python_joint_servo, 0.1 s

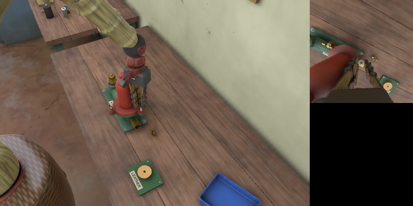R joints 4 22 31 93 0 33 -13, 588 -42 136, 0 0 -100, 16 -99 0, 19. Torso joints 356. Camera 100 -603 902, 49 48 -72, 67 -74 -3
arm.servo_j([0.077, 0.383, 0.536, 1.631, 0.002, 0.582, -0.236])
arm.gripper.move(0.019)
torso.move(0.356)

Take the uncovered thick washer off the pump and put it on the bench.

arm.servo_j([0.109, 0.413, 0.501, 1.573, -0.001, 0.647, -0.153])
arm.gripper.move(0.014)
